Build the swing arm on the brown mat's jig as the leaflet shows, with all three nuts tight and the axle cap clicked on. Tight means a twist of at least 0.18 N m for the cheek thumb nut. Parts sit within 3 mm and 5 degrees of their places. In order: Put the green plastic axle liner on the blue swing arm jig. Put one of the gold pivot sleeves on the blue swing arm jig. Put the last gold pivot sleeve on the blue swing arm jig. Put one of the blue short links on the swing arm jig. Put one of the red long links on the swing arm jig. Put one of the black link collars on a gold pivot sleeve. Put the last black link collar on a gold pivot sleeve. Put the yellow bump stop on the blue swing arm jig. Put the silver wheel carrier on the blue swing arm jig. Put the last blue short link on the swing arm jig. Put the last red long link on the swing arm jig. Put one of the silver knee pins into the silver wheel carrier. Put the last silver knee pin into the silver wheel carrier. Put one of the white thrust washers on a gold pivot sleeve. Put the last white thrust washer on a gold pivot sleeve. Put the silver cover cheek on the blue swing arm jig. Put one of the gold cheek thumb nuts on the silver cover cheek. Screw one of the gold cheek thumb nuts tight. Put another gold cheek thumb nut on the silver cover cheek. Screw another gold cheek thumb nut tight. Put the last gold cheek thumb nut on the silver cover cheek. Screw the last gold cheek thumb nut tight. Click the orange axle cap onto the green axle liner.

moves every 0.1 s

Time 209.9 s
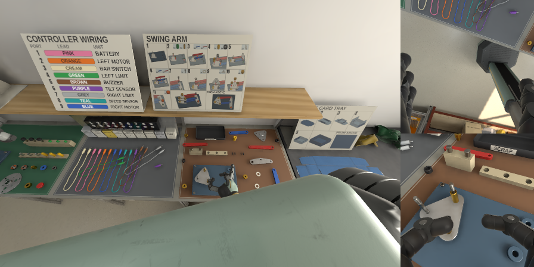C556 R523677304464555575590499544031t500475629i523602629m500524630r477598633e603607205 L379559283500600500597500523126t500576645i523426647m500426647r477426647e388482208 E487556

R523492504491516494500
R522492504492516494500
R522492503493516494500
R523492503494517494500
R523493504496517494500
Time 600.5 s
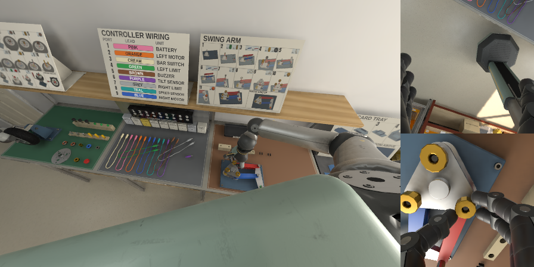C556 R553686329500600501467499594024t500478645i523516646m500520647r477586642e616590299 L379559283500600500597500523126t500576645i523426647m500426647r477426647e388482207 E487556

Rt500492500i500513501m500505500r500511493
Rt500496500i500506500r500511492
Rt500500501i500501500r500507494
Rt500502500r500507494
Rr500507494
Rr500507494
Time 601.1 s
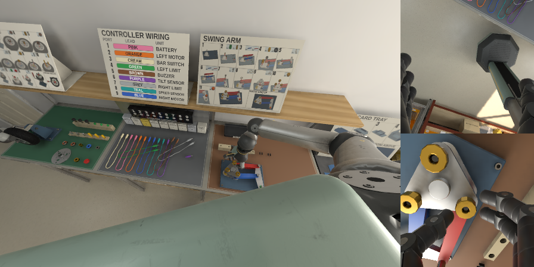C556 R553686329500600501467499595031t500474645i523524646m500523647r477599633e616590299 L379559283500600500597500523126t500576645i523426647m500426647r477426647e388482207 E487556

Rr500504496
hold
hold
R500490499e500494504
R500483499e502488507
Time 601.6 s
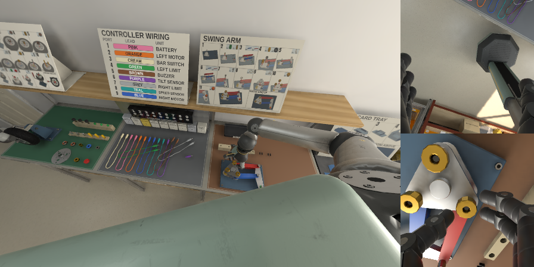C556 R553685328500600501467500595031t500475645i523524646m500523647r477603629e616589300 L379559283500600500597500523126t500576645i523426647m500426647r477426647e388482207 E487556

R500487500
hold
hold
R501499499
Ri500501500
Rt500493503i500511502m500508502
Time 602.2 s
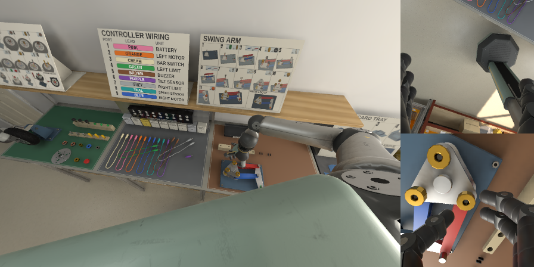C556 R553682329500600501467499594031t500475645i523524647m500523647r477603629e617587301 L379559283500600500597500523126t500576645i523426647m500426647r477426647e388482207 E487556

Rt500479505i500537503m500524504
Rt500460503i500556496m500540502
Rt500459499i500558486m500541498
Rt500467495i500543481m500528495
Rt500482495m500514496
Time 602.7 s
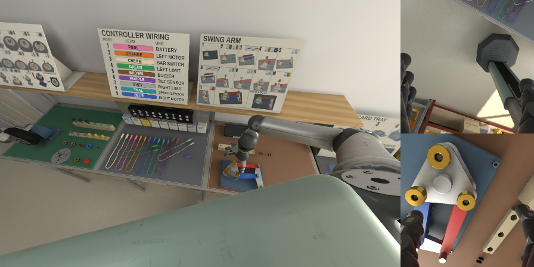C556 R554682329500600501467499595122t500430647i523594636m500571648r477603629e617587301 L379559283500600500597500523126t500576645i523426647m500426647r477426647e388482207 E487556

Rt500491497i500512491
Ri500506495
R502499499t500499499m500499500
R510499495500498500500t500504499m500495500
R520499491500496500500t500508500m500491500
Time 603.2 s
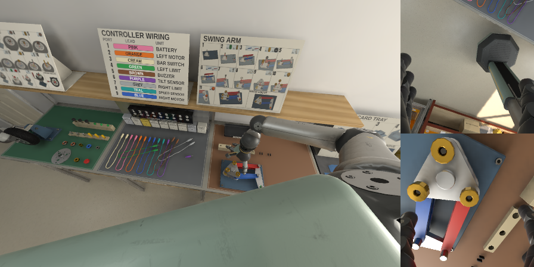C556 R557682327501600500465500594124t500428645i523602629m500570647r477603629e618586300 L379559283500600500597500523126t500576645i523426647m500426647r477426647e388482207 E487556

R529499487500494500500t500510500m500490500
R534499485500492500500t500510500m500490500
R537500484500492500500t500508499m500490499
R536500485500493500500t500507499m500489499
R535499485500493501500t500506500m500489500
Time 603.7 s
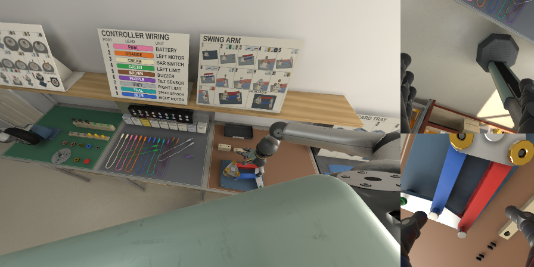C556 R575682320501600501453500588094t500441645i523602629m500553646r477603629e630576289 L379559283500600500597500523126t500576645i523426647m500426647r477426647e388482207 E487556

R535499485500492501500t500506500m500489500
R535499485500492500500t500507500m500489501
R536499485500492500500t500508500m500489500
R536499484500492500500t500509500m500489500
R536499485500493500500t500509500m500488500
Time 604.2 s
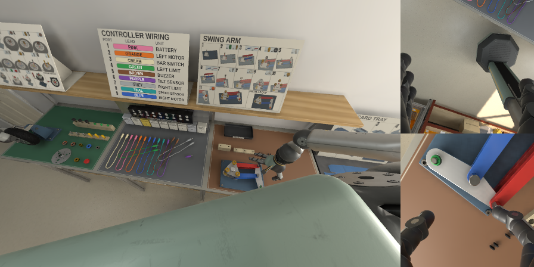C556 R595682312501600500440500580068t500450645i523602629m500537647r477603629e638561279 L379559283500600500597500523126t500576645i523426647m500426647r477426647e388482208 E487556

R535499485500493500500t500509500m500488500
R535499485500492500500t500509500m500490500
R535499485500492501500t500509500m500495500
R536499484500493501500t500509500m500496500
R536499484500494500500t500510500
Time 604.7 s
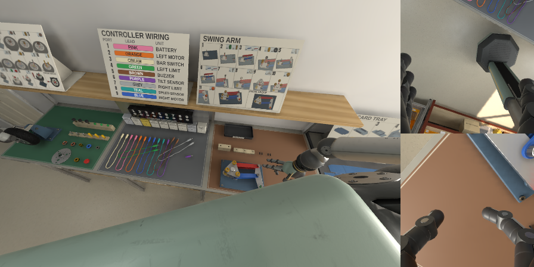C556 R614681305500600500429500571045t500463645i523602629m500525647r477603629e641548273 L379559283500600500597500523126t500576645i523426647m500426647r477426647e388482208 E487556

R536499484500494500500t500511500
R535499483500495500500t500503499m500495499r500499501
R535499483500496500500t500509497i500496503m500485495r500497503
R534499483500496500500t500503500i500501500m500501500r500500501
R534498483501496500500t500503500i500501499m500501500
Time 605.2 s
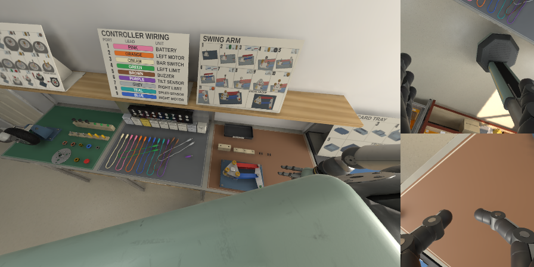C556 R633681296500600500423500564028t500472644i523601630m500518645r477602629e641540269 L379559283500600500597500523126t500576645i523426647m500426647r477426647e388482208 E487556

R535499482501496500500t500502501m500508502r500501499e500491494
R535499483500496499500e501496493
R533503484500496500500r500502498e501501496
R532508484500496500500e500505503
R530514484500495500500e500511505
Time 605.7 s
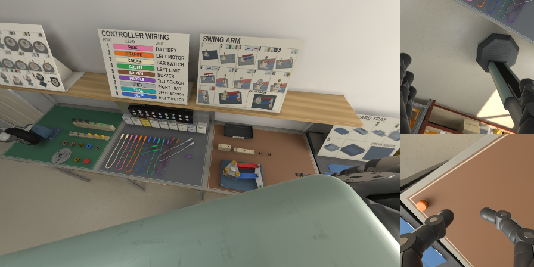C556 R652684288500600500418500557032t500474645i523602629m500524646r477601631e642538268 L379559283500600500597500523126t500576645i523426647m500426647r477426647e387482208 E487556

R528518486500495500500
R528520486500496499500
R528521485501496499500
R527521485501496500500
R525519486500496500500
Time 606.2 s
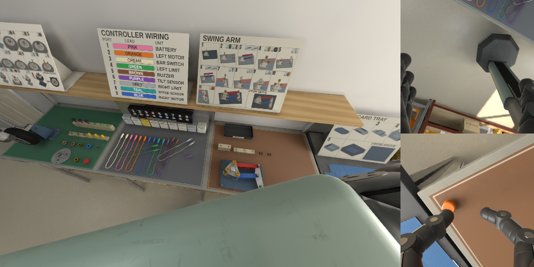C556 R667695281500600500414499550032t500474645i523602629m500524646r477601631e642550270 L379558283500600500597500523126t500576645i523426647m500426647r477426647e388482208 E487556

R520515489500497499500
R513510493
R506505496
hold
hold
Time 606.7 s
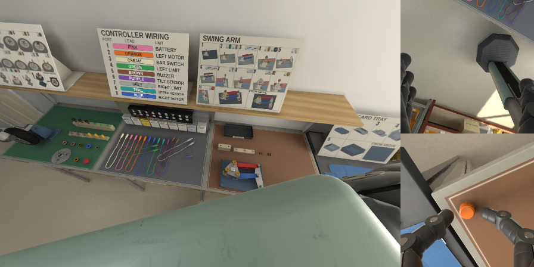C556 R672699279500600500413500549032t500474645i523602629m500524646r477601631e641557271 L379558283500600500597500523126t500576645i523426647m500426647r477426647e388482208 E487556

hold
R499498499500499500500
hold
R500501500
R502504503
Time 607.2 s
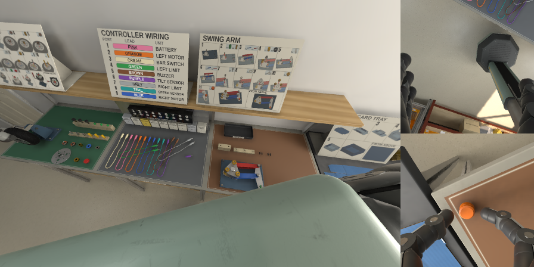C556 R673700279500600500412500548032t500474645i523602629m500524646r477601631e641557271 L379558283500600500597500523126t500576645i523426647m500426647r477426647e388482208 E487556

R502506504
R501508502
R499508500
hold
hold
hold
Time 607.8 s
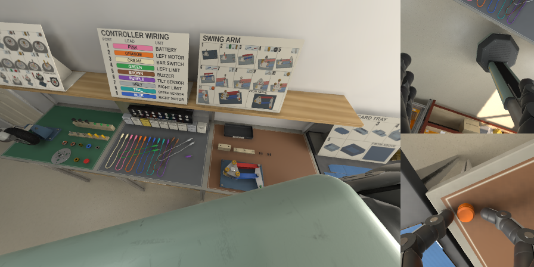C556 R673703280500600500412500548032t500474645i523602629m500524646r477601631e640561271 L379558283500600500597500523126t500576645i523426647m500426647r477426647e388482208 E487556

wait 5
Rt500504500m500497500r500502498
R499499499t500505500m500496500
Rt500505500m500496500
Rt500505500m500496500
Rt500505500m500496500
Rt500505500m500496500
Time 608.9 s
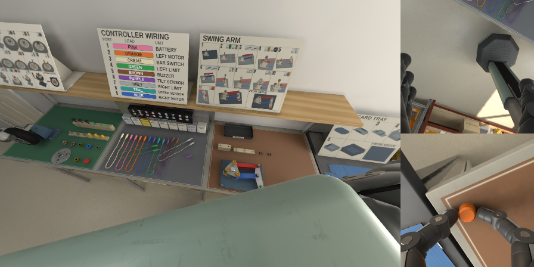C556 R673703280500600500412500548020t500480645i523602629m500519646r477600631e640561271 L379558283500600500597500523126t500576645i523426647m500426647r477426647e388482208 E487556

Rt500505500m500496500
Rt500503499m500496499r500502498
Rt500508497i500496503m500487495r500499500
Rt500514494i500494505m500478490r500496503
Rt500515493i500494505m500476489r500494504
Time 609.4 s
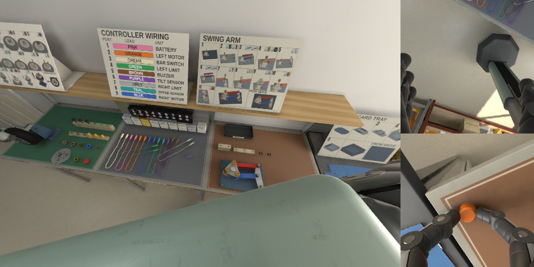C556 R673703280500600500412500548016t500483645i523599632m500517646r477596635e640561271 L379558283500600500597500523126t500576645i523426647m500426647r477426647e388482208 E487556

Rt500516493i500494505r500495504
Rt500515494i500494505r500497502
Ri500493504
Ri500493504r500499500
R499496498i500493504r500497502
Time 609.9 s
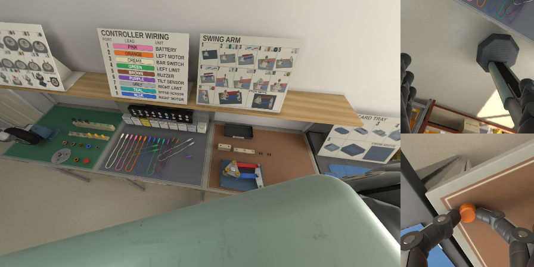C556 R673703280500600500412500548015t500484644i523589639m500517646r477589640e640561271 L379558283500600500597500523126t500576645i523426647m500426647r477426647e388482208 E487556

R499490498i500493504r500495503
R490486501
R473485506i500494503
R458485508500499501500i500494503r500498501
R450484509
